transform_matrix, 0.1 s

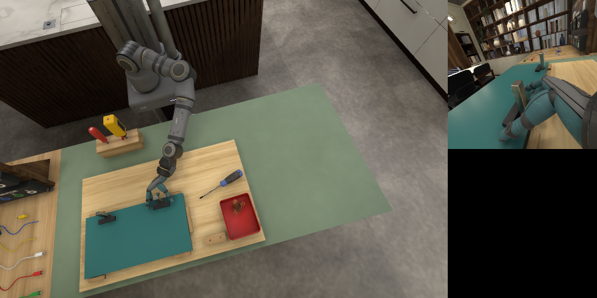R 667 -26 910, 86 -1 -51, 1 -100 4, 61, tips 12 -10 103, 13 89 104, 5 36 63. Base. Camera 919 245 1774, -43 4 -90, 25 96 -8
matrix: 0.513 0.013 0.858 0.667 0.037 -0.999 -0.007 -0.026 0.857 0.036 -0.514 0.910; gripper: 0.061; thumb: 0.012 -0.010 0.103; index: 0.013 0.089 0.104; middle: 0.005 0.036 0.063
base: 0.000 0.000 0.000

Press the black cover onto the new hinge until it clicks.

matrix: 0.514 0.014 0.858 0.667 0.037 -0.999 -0.006 -0.025 0.857 0.035 -0.514 0.904; thumb: 0.013 -0.010 0.103
